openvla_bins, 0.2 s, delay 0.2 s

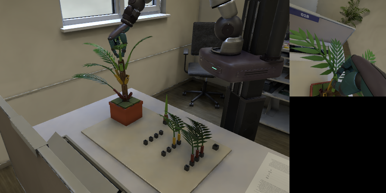R -115 -193 1033, 13 92 37, -96 20 -17, 1, tips 15 36 124, 16 58 125, 6 45 63, -10 43 56, -22 42 51. Base. Camera 673, -1 -89 -45

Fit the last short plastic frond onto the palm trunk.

129 128 130 119 136 133 0 128 128 128 128 128 128 128 128 128 128 128 128 128 128 128 128 128 128
